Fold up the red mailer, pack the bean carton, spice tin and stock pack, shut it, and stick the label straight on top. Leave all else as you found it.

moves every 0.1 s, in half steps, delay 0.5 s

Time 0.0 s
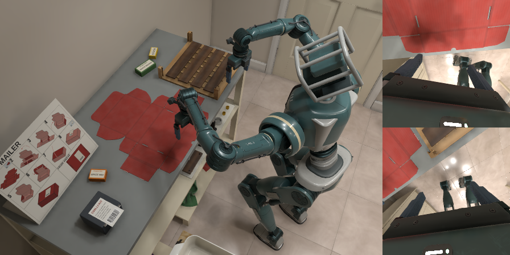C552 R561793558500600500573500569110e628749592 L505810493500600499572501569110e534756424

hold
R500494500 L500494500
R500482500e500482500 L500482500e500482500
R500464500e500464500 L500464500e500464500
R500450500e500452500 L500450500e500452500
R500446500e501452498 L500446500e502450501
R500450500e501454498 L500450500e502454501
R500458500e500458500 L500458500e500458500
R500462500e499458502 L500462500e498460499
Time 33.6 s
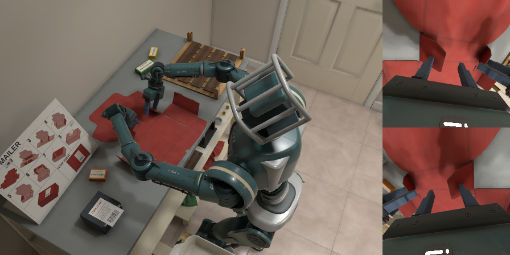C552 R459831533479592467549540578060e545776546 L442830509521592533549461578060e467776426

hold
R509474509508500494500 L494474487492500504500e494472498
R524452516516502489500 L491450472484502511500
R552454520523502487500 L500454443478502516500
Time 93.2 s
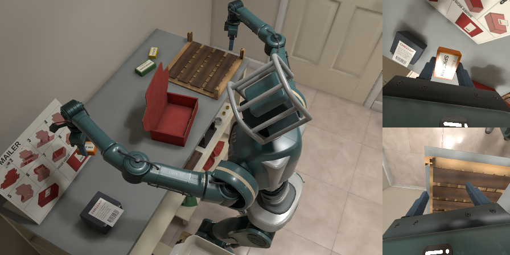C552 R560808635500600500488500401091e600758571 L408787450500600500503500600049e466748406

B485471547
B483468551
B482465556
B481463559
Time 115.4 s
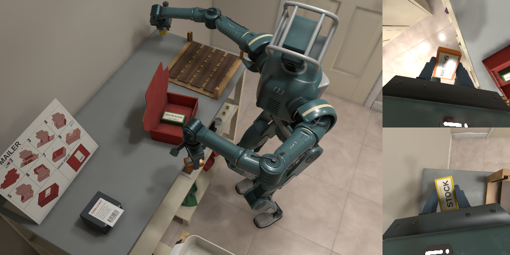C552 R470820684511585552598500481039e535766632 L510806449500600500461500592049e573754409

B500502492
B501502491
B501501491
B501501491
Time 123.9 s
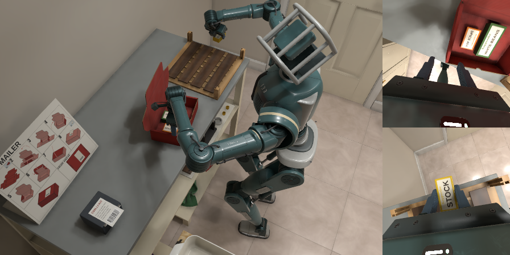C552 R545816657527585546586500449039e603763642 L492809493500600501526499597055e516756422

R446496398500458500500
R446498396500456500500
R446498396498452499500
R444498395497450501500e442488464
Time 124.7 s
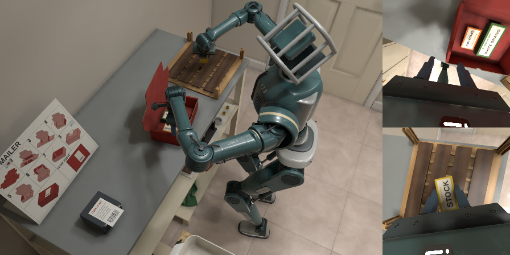C552 R524815617503584554600500496039e582760634 L492809493500600500526500597055e516756423

R446498391499440502500
R448496392500438500500
R446496389500436500500
R444498389499434502500
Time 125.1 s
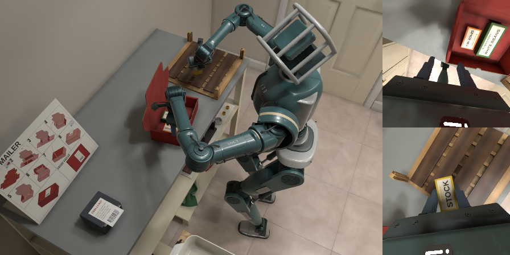C552 R511815592481585549593499538039e566758623 L492809493500600500526500597055e516756423

R446500389497432501500
R451498395499436502500
R469498435499458502500
R489500475
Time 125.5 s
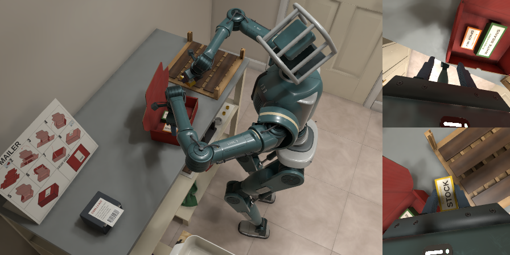C552 R500814570462585537568499573039e557757613 L492809493500600500526500597055e516756423

hold
R501500503
hold
hold
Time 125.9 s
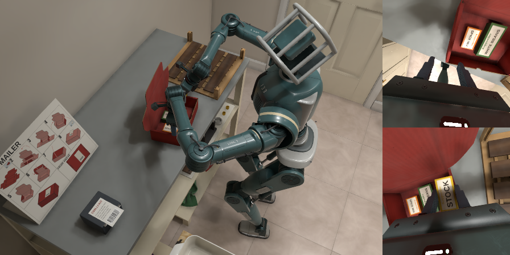C552 R490814547449585516529499596039e552758605 L492809493500600500526500597055e516756423

R501528503
R501558503
R500578500
R500574500
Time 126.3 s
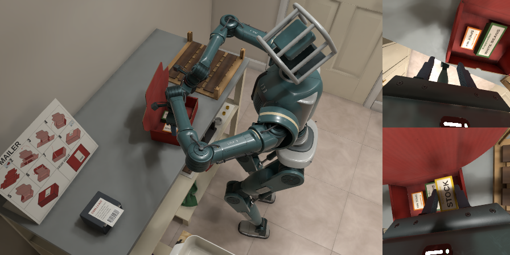C552 R489814546448584514526500597039e552758605 L492809493500600500526500597055e516756423

R500572500
R500566500
R500552500
R502534501
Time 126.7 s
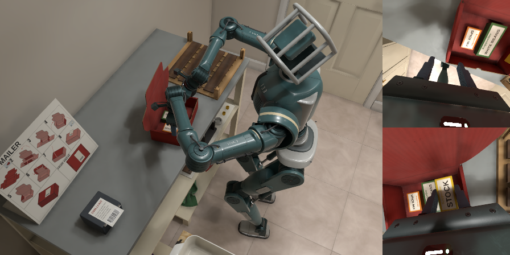C552 R489824547448585514526500597039e551763605 L492809493500600500526500597055e516756423

R502516501
hold
hold
R500508500500502500510 L491496463511486480503
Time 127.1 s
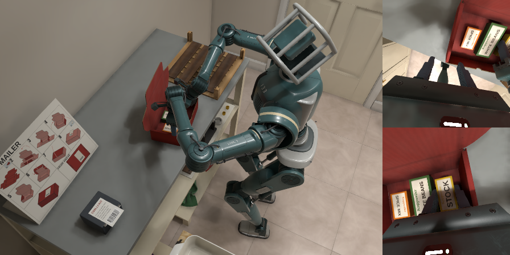C552 R489838547448584514526500597039e551770604 L492809493500600500526500597055e516756423

R500506500500500500505 L482490429523472461505
R500488500 L468484418535462451500
R500466500 L462482437540460450500
R499438502 L455478458543460453500
R500424500 L451478471546462456505
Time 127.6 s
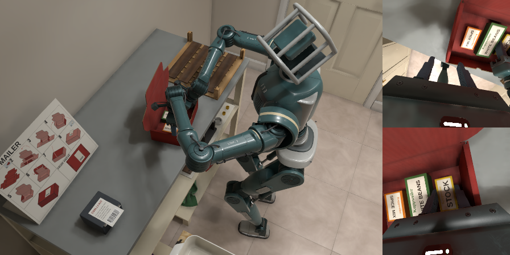C552 R489839547449585514526500597039e550771603 L492809493501600501525499597055e517757420

R500416500 L442478485549460460500
R503416503496502499503 L436476496553460463500
R522420522482506492500 L430474506555460468500e489526515
R542426544465510484504 L427472516556460472505
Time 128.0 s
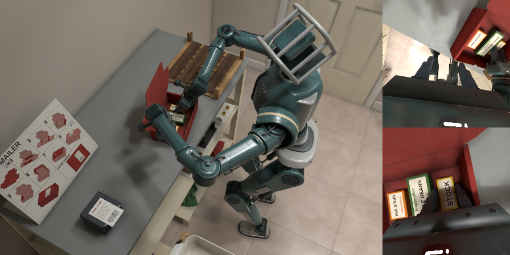C552 R489834547449585514526500597044e551767604 L485805478530590530494470595060e523763410

R546428558450514479500 L420470530556460477500
R539430561439516475503 L417470542559462480500
R527438559432516475500e585514579 L413472558560462484500
R516446558432518477504e573524560 L417476565554466489500
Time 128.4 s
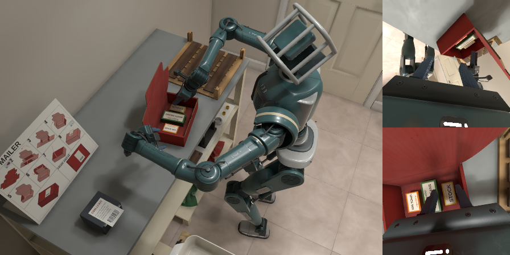C552 R490817547450585512527502596047e554759608 L473800474538561569458445572065e522769411

R503452554429518478500e563534546 L446484547534478494500
R494460551429518480504 L478494520513490498503
R482464547429518485500 L497498503
R473470544430516487504
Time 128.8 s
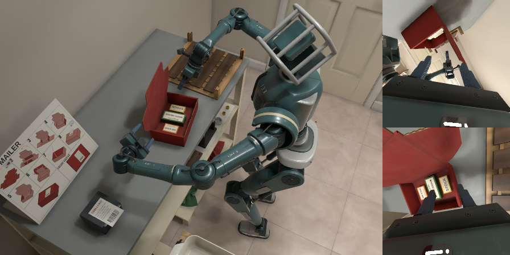C552 R499803559463592484539531587054e570760626 L456794480522521595433432530070e517778419

R462478544428516489500
R453484541427518491503
R441492537429518493500
R429502535430518496504
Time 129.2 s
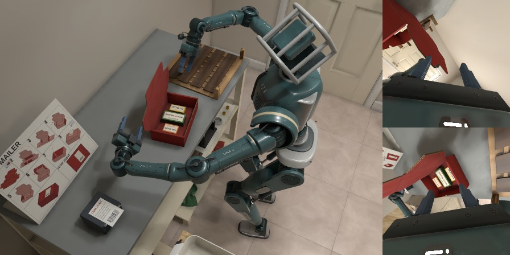C552 R499793569472578444555561557062e581768634 L446791487509500600428431506074e516782425

R414518530431516498500
R412528523441514501500
R442524510462510500500
hold
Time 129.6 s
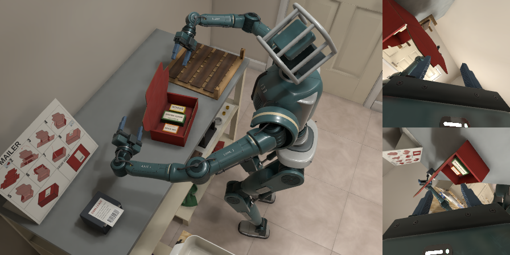C552 R491789578468543416565575513069e582779633 L447791487509500600428430506073e516782425

hold
R501500498
R499502497
R499498485501500503500 L503500505499500502500
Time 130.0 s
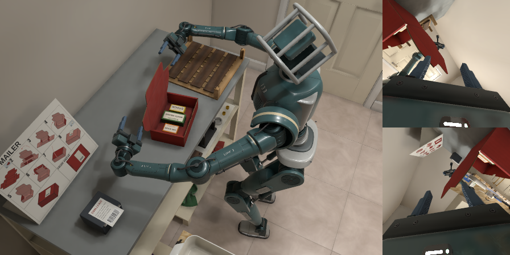C552 R474792584459503409566570472073e571791622 L446791487509500600428430506073e516782424

R501496471503500505500 L507500511501500504500
R504498468501498503500 L515500513501502503500
R509500473498496499500 L518500515501504498500
R514502477497494495500 L523500512500506494500
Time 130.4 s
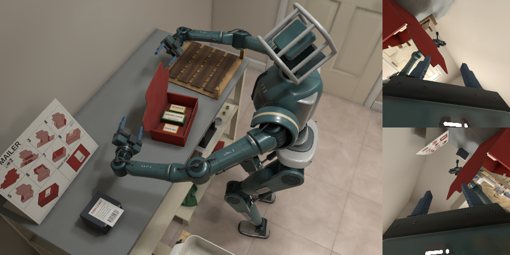C552 R473793584457501410566569470073e571792622 L447791487509500600428430506073e516782424

R521504475495490490500 L530502512499510489500
R525506464493486483500 L539504517497514482500
R525508456489482475500e496496499 L544508525496516473500
R521512450487484468500 L542512531494516466500
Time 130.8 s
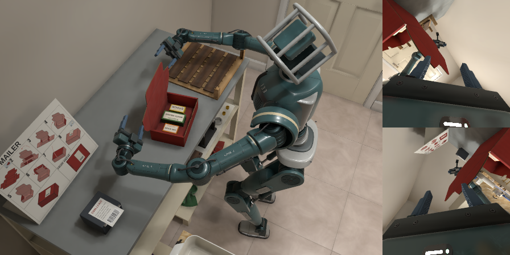C552 R474792579458501409564571471073e572793622 L449791490510500600430429507073e517782422

R516516453489486465500 L536516531491514463500
R510516457489490463500 L530516531490508461500
R505516460489496463500 L526516530490504461500
R501516458488500460500 L523516533488500460500
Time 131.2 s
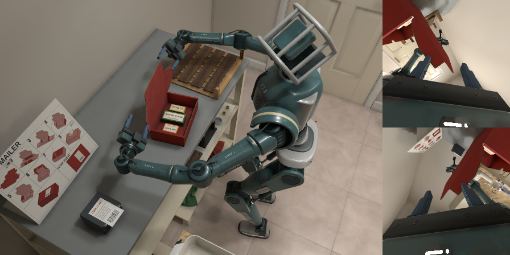C552 R478793575465501406573563474072e572793623 L455791491517501599424436514073e518782421

R498514461489500463500 L520514534489500465500
R497508476493500477500 L511508523493500477500
R499502489
hold
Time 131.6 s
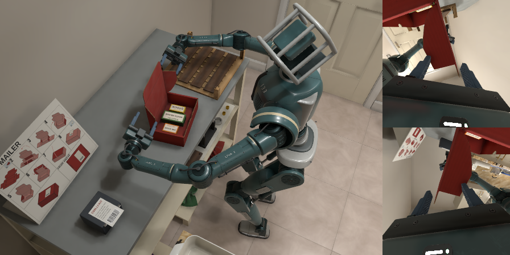C552 R482795566474500403588541477073e571793622 L462794497526500597412460523073e518783420

hold
R495506490499502472497 L497504516484498478497
R490512480498504449495 L494510530470500458500
R487510475504502457500 L497508535468500468497e485468518
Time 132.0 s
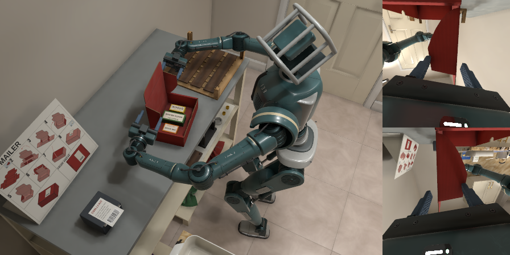C552 R482797560475500403595520475072e571794621 L465796502526500596405481526074e518784420

R487504475511500480486 L501504530476500490494
R494502479515500492500 L502500520482500504500
R501500485516500497479 L503502511483500507500
R498500493 L501500504488498504500
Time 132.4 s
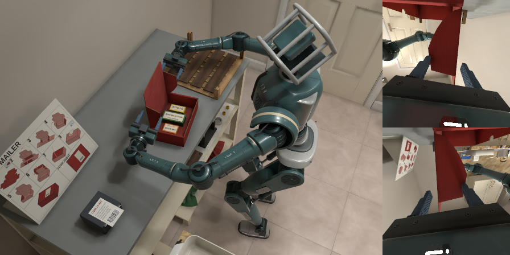C552 R481798558474503404596508474068e570792621 L465797504526503596404492526071e517782422

R493500496504500499478
R490500499
R489502501
hold
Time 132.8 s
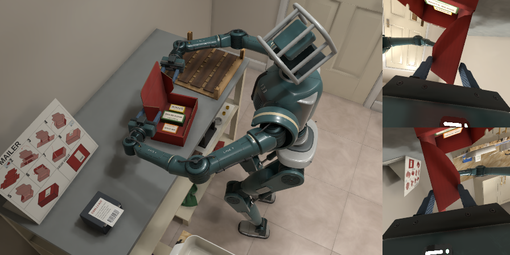C552 R479799554474514404596495473050e568787621 L465798509528517595404504527065e515777424

hold
R498500499
hold
R501500498501500503500 L501502503501502503488
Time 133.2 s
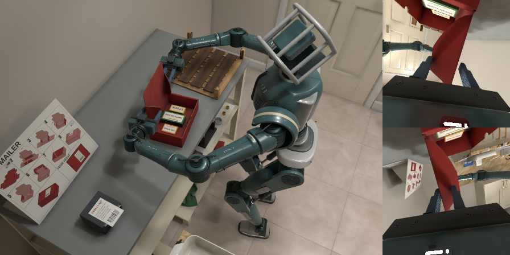C552 R478799553475518405596495473024e566786620 L465798510527521594404504526065e515776423

R510502495504500514500 L509500505504504512500
R522504492507500523500 L518500510507508523479
R528506491511500531500 L523502512511506531500
R528506491510500533500 L525506513513502532480
R527508490511500531500e529506520 L523508512511500531500
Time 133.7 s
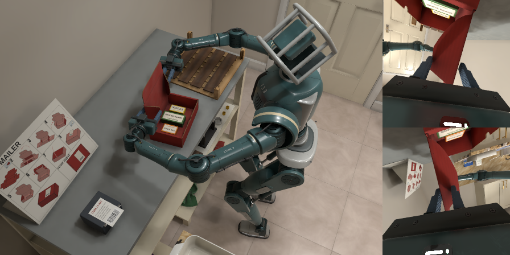C552 R478799554475518405596496474024e566786619 L465798510527521594404504527060e515776423

R524510491511500531500 L522508509511500531481
R526512492511500531500 L517510506511502531500
R524514491511500531500 L515514501511502531492
R523516493511500531500 L516516497511500531494
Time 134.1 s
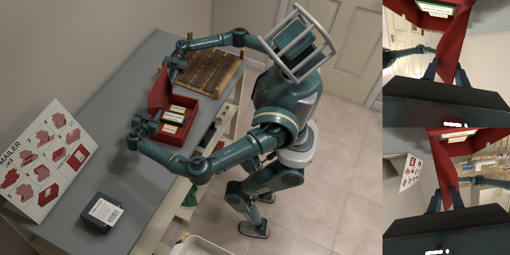C552 R483800552471518406595517474024e571789623 L469798512526520594406483529031e517778420

R524518491511500531500 L519518494509498528495
R522518492511500531500 L519518494509498522500
R520520492511500531500 L519520494509496518500
R520522492511500531500 L519522494509496516500
